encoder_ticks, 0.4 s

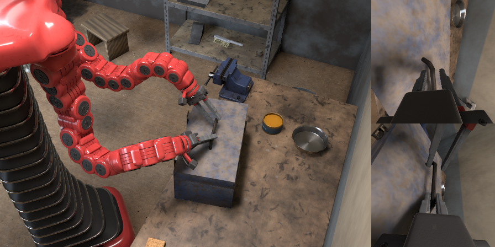R joints 47 3 11 30 75 -26 -105, 582 -350 206, 87 28 -40, 48 -31 82, 11. L joints -35 15 -4 23 1 -31 92, 623 -271 217, 46 -49 -74, 63 -40 66, 28. Torso joints 835. Camera 147 -1261 1361, 23 64 -73, 94 -35 0
2587,2086,2171,2385,2899,1755,856,11,1652,2213,2007,2304,2058,1700,3095,28,835

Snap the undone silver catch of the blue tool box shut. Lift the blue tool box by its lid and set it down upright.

2589,2087,2171,2384,2901,1752,854,0,1653,2215,2006,2291,2057,1717,3094,28,835
